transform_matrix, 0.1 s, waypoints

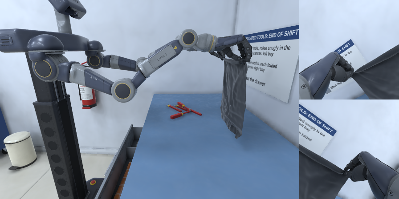R 831 -141 1237, 67 7 -74, 74 0 67, 0, tips 15 39 125, 23 51 126, 3 48 125, -13 47 122, -28 49 109. L 832 107 1237, 67 -8 -74, -74 0 -67, 0, tips 13 -41 124, 23 -49 125, 3 -51 126, -12 -47 122, -28 -49 109. Base. Camera 535 -805 1282, -11 95 -30, 99 10 -4
right matrix: -0.045 0.742 0.669 0.831 0.998 -0.002 0.068 -0.141 0.052 0.670 -0.740 1.237; gripper: 0.000; thumb: 0.015 0.039 0.125; index: 0.023 0.051 0.126; middle: 0.003 0.048 0.125; ring: -0.013 0.047 0.122; little: -0.028 0.049 0.109
left matrix: -0.053 -0.743 0.667 0.832 -0.997 0.003 -0.075 0.107 0.054 -0.669 -0.742 1.237; gripper: 0.000; thumb: 0.013 -0.041 0.124; index: 0.023 -0.049 0.125; middle: 0.003 -0.051 0.126; ring: -0.012 -0.047 0.122; little: -0.028 -0.049 0.109
base: 0.000 0.000 0.000

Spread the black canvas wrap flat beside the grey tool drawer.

right matrix: -0.044 0.746 0.665 0.831 0.998 -0.002 0.068 -0.141 0.052 0.666 -0.744 1.236; thumb: 0.017 0.062 0.116; index: 0.020 0.037 0.120; middle: 0.004 0.043 0.122; ring: -0.013 0.048 0.122; little: -0.028 0.050 0.109
left matrix: -0.052 -0.748 0.662 0.831 -0.997 0.003 -0.075 0.108 0.054 -0.664 -0.746 1.237; thumb: 0.017 -0.062 0.115; index: 0.020 -0.038 0.120; middle: 0.004 -0.045 0.123
